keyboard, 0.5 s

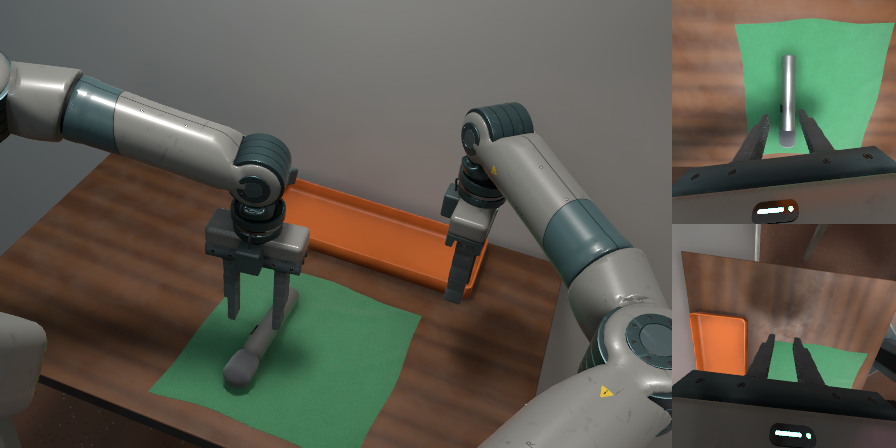R 241 781 782, 0 100 0, -38 0 -92, 34. L -45 836 754, 0 100 1, 97 0 -23, 54. Camera 909, 6 66 75, 100 -8 0

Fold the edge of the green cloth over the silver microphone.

R> a100 f13 w42 L> a65 f1 s35 q42
